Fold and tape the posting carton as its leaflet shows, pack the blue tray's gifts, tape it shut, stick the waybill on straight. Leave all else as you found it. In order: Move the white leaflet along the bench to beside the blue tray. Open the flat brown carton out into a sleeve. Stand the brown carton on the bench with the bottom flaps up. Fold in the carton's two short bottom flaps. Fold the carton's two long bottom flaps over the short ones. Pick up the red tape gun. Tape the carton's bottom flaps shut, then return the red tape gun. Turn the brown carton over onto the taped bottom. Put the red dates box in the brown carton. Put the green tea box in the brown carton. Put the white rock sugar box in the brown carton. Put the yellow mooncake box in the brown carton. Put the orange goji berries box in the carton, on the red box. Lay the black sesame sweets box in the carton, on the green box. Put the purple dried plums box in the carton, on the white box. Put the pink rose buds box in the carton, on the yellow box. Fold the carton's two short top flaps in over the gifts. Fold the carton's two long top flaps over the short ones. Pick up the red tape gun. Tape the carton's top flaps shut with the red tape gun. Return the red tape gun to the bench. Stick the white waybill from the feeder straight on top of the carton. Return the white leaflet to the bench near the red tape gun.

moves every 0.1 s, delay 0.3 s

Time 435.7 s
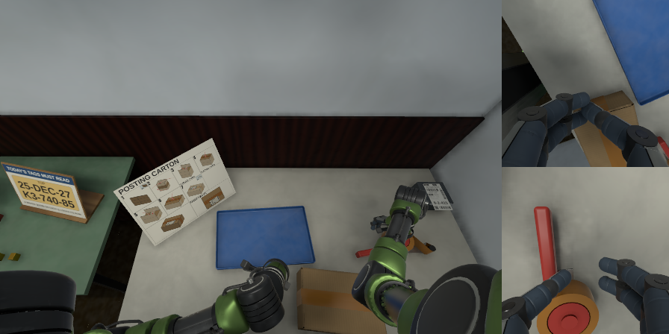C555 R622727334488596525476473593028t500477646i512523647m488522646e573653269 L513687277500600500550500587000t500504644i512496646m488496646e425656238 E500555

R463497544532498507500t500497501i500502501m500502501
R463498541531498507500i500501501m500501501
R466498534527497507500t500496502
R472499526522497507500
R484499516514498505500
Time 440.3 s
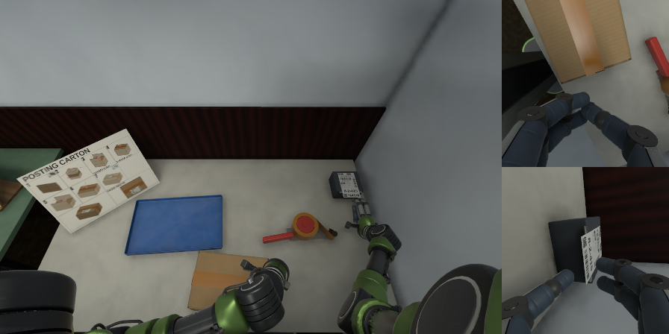C555 R612732362500531595500405531024t500479646i512520647m488520647e564657255 L513687277500600500550500587000t500504644i512496646m488496646e425656238 E500555

R499504519
R499504517
R499503515
R499502514
R499502513
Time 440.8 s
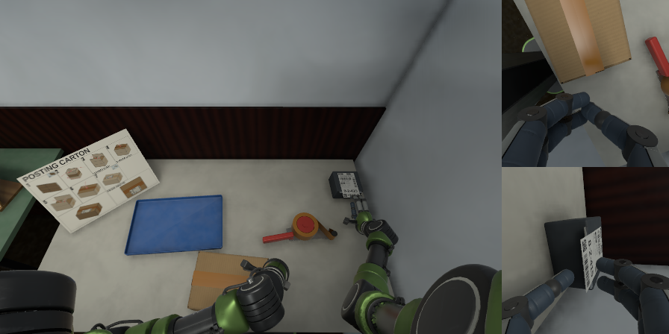C555 R612734368500531595500405531024t500479646i512520647m488520647e568655262 L513687277500600500550500587000t500504644i512496646m488496646e425656238 E500555

R500501509
hold
hold
hold
hold
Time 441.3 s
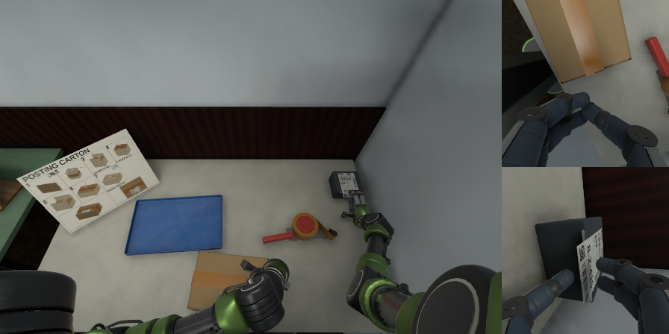C555 R612736374500531595500405531024t500479646i512520647m488520647e571653267 L513687277500600500550500587000t500504644i512496646m488496646e425656238 E500555

Rt500506500i500494500m500495500
hold
Rt500506500i500494500m500495500
Rt500506500i500494500m500495500
Rt500506500i500494500m500495500
Rt500506500i500494500m500495500
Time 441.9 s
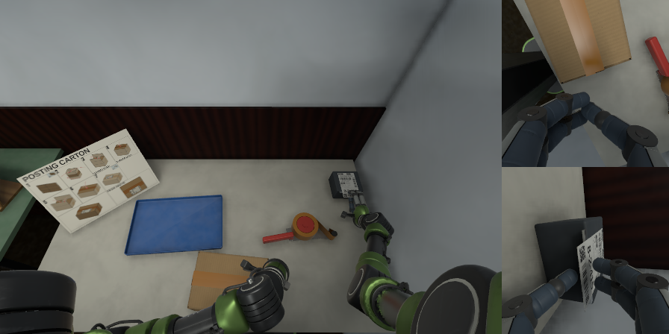C555 R612736374500531595500405531014t500484646i512515647m488515647e571653267 L513687277500600500550500587000t500504644i512496646m488496646e425656238 E500555

Rt500506500i500494500m500494500
Rt500505500i500494500m500494500
Ri500498500m500494500
Rt500504498i500496498m500498499
Rt500507496i500494497m500496497
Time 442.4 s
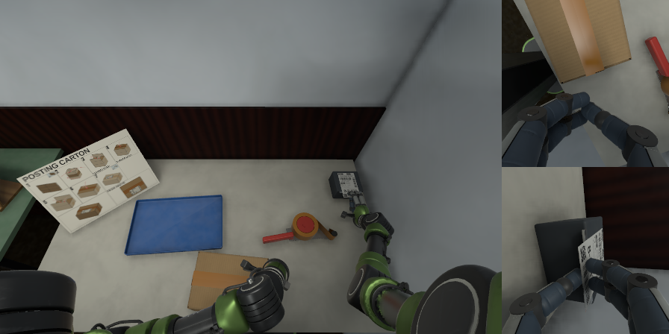C555 R612736374500531595500405531000t500492646i512509648m488509647e571653268 L513687277500600500550500587000t500504644i512496646m488496646e425656238 E500555

Rt500510495i500492496m500494496
hold
Rt500508496
hold
hold
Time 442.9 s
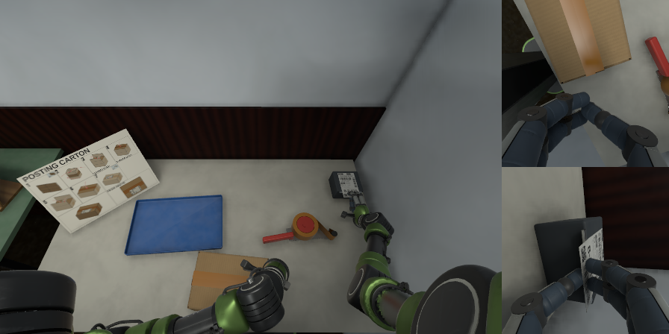C555 R612736374500531595500405531000t500493645i512508647m488508646e571653267 L513687277500600500550500587000t500504644i512496646m488496646e425656238 E500555

hold
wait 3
R499496499
R499491499
R499484499
R499479498
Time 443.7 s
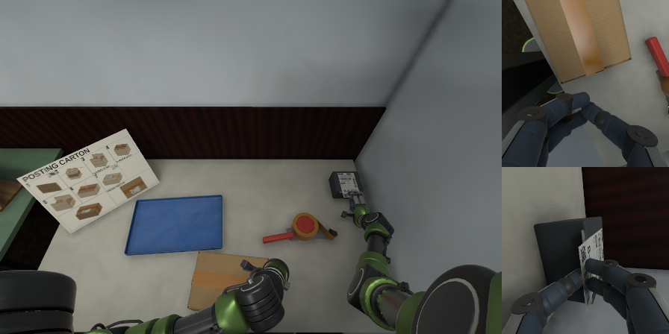C555 R612736374500531595500405531000t500493645i512507647m488508646e571653268 L513687277500600500550500587000t500504644i512496646m488496646e425656238 E500555

R499473497
R500468498
R500464499
R500462500
R499462500501500500500
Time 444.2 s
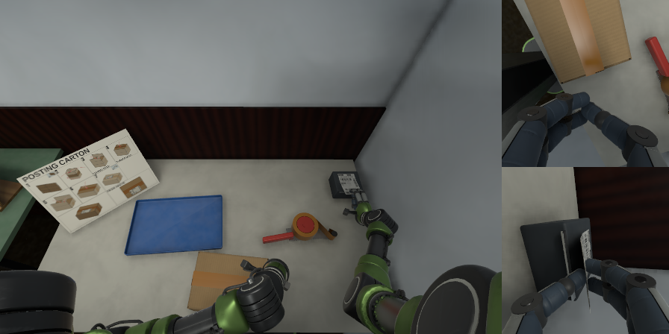C555 R612726374500532595500405532000t500494645i512507647m488507646e567655262 L513687277500600500550500587000t500504644i512496646m488496646e425656238 E500555

R499461500
R499469499
R499481499
hold
hold
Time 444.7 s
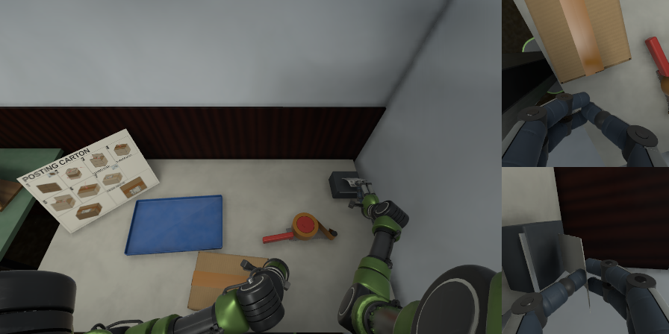C555 R612711374500531595500405531000t500494645i512507647m488507646e564656258 L513687277500600500550500587000t500504644i512496646m488496646e425656238 E500555

hold
R484495499502498498500 L495503500501498502500
R467491498503495496500 L491506501502496504500
R448488493503491494500 L485510501503493506500
R437486488502488493500 L481513501504491505500
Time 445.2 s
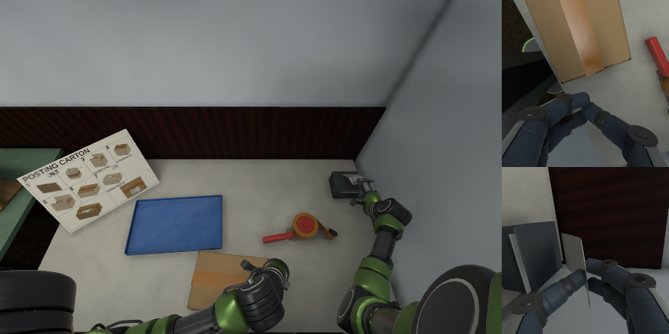C555 R611708374500531595500405531000t500494645i512507647m488507646e564657257 L513687277500600500550500587000t500504644i512496646m488496646e425656238 E500555

R431487480501485493500 L478515501505490503500
R430488474500483494500 L478516502505490501500
R433491468498482495500 L476516502505490499500
R435493463497481496500 L475515502505490498500
R438494459497481497500 L473515501505490497500
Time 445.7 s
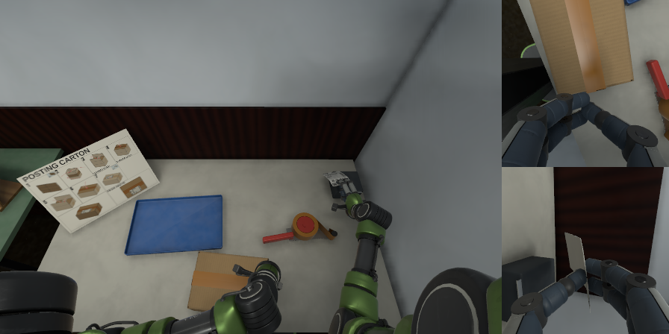C555 R586703370487529595486405527000t500494645i512507647m488507646e556658246 L506692278493600505539498592000t500504644i512496646m488496646e422655238 E500555

R439494456497480497500t500506498i500492497 L472514501504490496500
R441494453497480497500 L470512501504490495500
R443493452497480498500 L468510501503490495500
R445493450498480499500 L466509501503490495500
R446492449498481500500 L465508501502490496500
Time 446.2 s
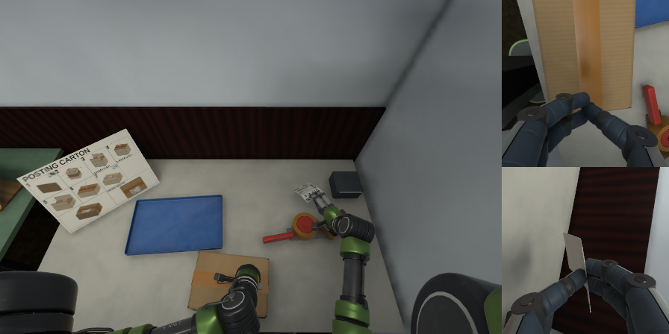C555 R555700350461536585471408526000t500494645i512507647m488507646e550656224 L493700280497599511522490597000t500504644i512496646m488496646e408650234 E500555

R447491448499481501500 L463507500502490496500
R448490447500481501500 L462505500502490496500
R449489447501481502500 L461504498502489497500
R449489446501481503500 L460504498502488498500
R450490446500481505500 L460505497502488498500
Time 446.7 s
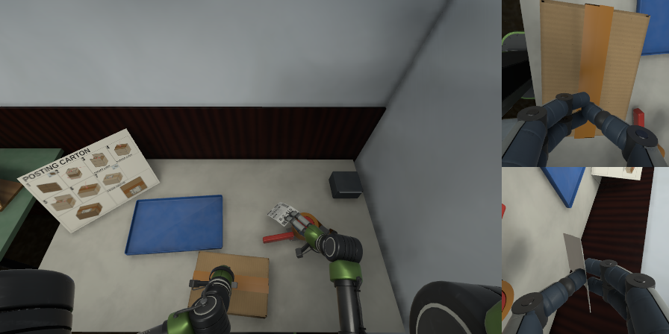C555 R530697327439538569464409519000t500494645i512506647m488507646e553650206 L477703281502599514506486599000t500504644i512496646m488496646e395641226 E500555

R451492445500480505500 L461505497502488498500
R452495445499479506500 L463506497503489499500
R453498444498477506500 L465507498503489499500
R455503443496476506500 L469509498504490499500
R457507443495475505500 L473511498505491499500
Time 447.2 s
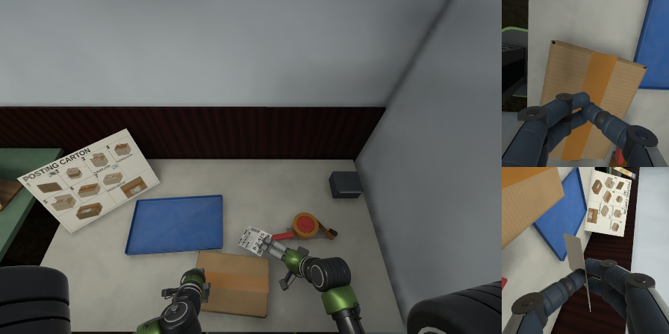C555 R507692303419534548465407508000t500494645i512506647m488507646e570643196 L460705280503598518487483598000t500504644i512496646m488496646e387631213 E500555

R464510449494477503500 L480511499505494499500
R472510459494480501500 L485510500505496499500
R483507475496487501500 L492507501
hold
hold
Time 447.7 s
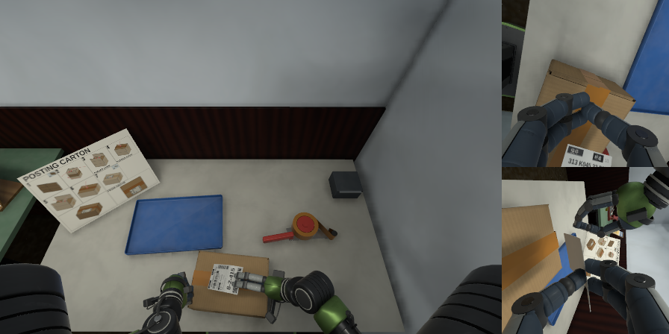C555 R489695278406531515469405503000t500494645i512506647m488507646e586642203 L448710279502597525475477594000t500504644i512496646m488496646e386626205 E500555

hold
R500500500
hold
L500500500
hold
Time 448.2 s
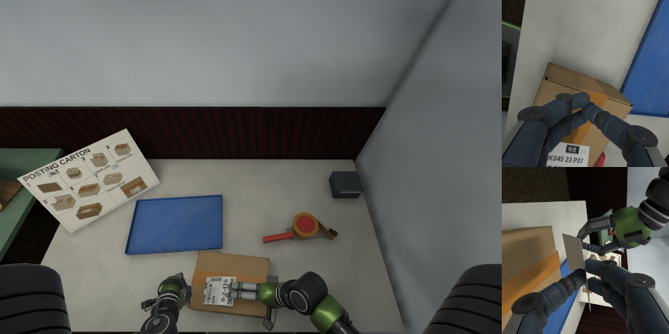C555 R487696275405531509469405503000t500494645i512506647m488507646e587643205 L447711279502597526475476594000t500504644i512496646m488496646e386625205 E500555

R501501501
hold
R501501501
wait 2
R501513500
R501526500500500499500
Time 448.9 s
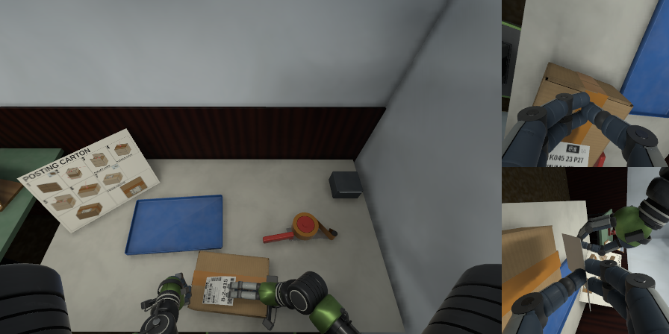C555 R487696275405531509469405503000t500494645i512506647m488507646e587643205 L447711279502597526475476594000t500504644i512496646m488496646e386625205 E500555

R502533499500500497500
R503532499499500495500
R504527500499501493500
R505524500499501491500
R506521500499500488500
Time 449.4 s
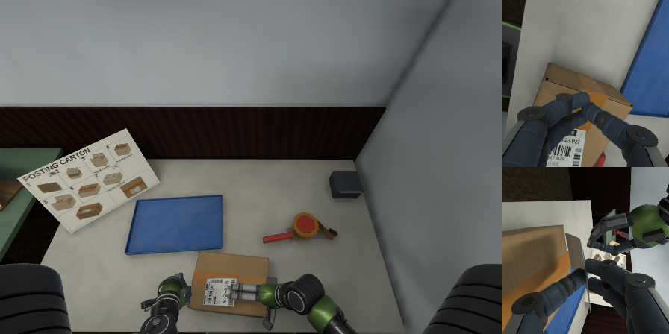C555 R487706275406533509467406503000t500494645i512506647m488507646e586645207 L447711279502597526475476594000t500504644i512496646m488496646e386625205 E500555

R506520500499500486500
R505518500498500484500
R505518499498500483500
R505517499498500482500
R505516500499500483500
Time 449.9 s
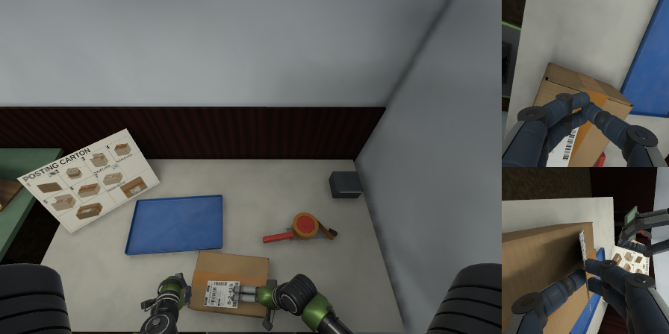C555 R490716275414550509450413505000t500494645i512506647m488507646e587647213 L447711279502597526475476594000t500504644i512496646m488496646e386625205 E500555

R503510500499500489500
hold
R502501500500500498500
R502500500500500499500
hold
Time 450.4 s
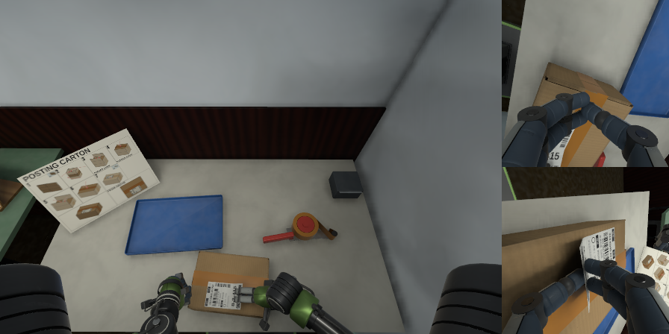C555 R492723275426567508434425507000t500494645i512506647m488507646e586649220 L447711279502597526475476594000t500504644i512496646m488496646e386625205 E500555

hold
L508503500
L516507499
L522509499
L526512498
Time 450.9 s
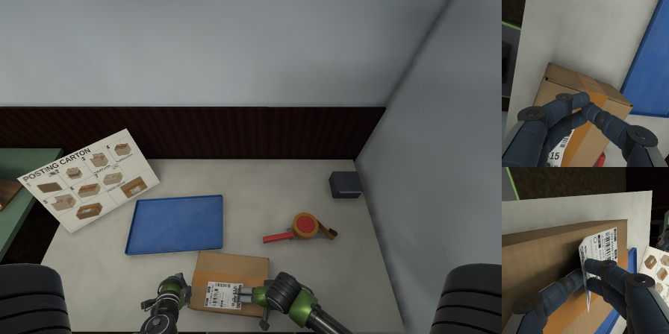C555 R492723275426567508433426507000t500493645i512507647m488507646e586649220 L448711279502597526475476594000t500504644i512496646m488496646e384626208 E500555

L532514497
L534516496
L531517496
L524517497
L516516498
